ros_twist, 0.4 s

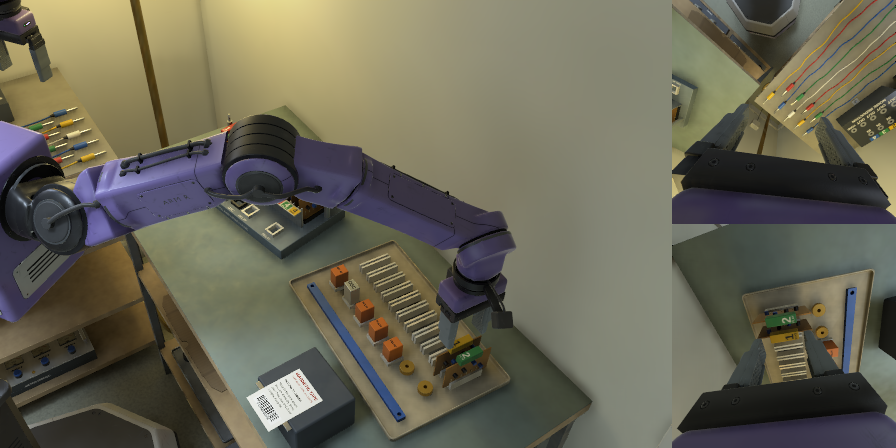R 286 -768 112, 0 0 -100, -79 61 0, 55. L 443 217 266, 0 0 -100, 0 100 0, 94. Base. Camera -435 -858 1018, 66 29 -69, 40 -91 0

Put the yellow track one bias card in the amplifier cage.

right_twist: {linear: {x: 0.001, y: 0.000, z: -0.046}, angular: {x: -0.01, y: 0.00, z: 0.00}}
right_gripper: {position: 0.055}
left_twist: {linear: {x: 0.000, y: 0.000, z: 0.000}, angular: {x: 0.00, y: 0.00, z: 0.00}}
left_gripper: {position: 0.094}
cmd_vel: {linear: {x: 0.000, y: 0.000}, angular: {z: 0.000}}
